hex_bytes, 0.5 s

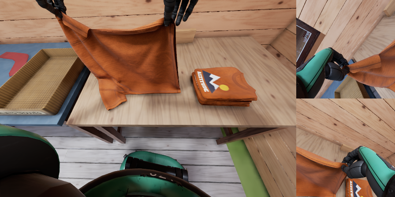R 49 111 320, -8 96 28, 24 -26 94, 0, tips 17 46 122, 22 60 126, 4 56 124, -12 53 122, -27 55 109. L -298 109 413, -18 93 32, -25 27 -93, 0, tips 16 -46 122, 19 -59 125, 4 -56 125, -12 -53 121, -28 -55 109. Base. Head 11 46. Camera 1219, -3 84 54, 100 4 0

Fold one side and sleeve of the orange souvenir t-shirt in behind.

9497FF88A7E1746898FFF80080080080080080080080080080080080080080080072A7669A08218BE898FFF800800800800800800800800800800800800800800800800800800800800
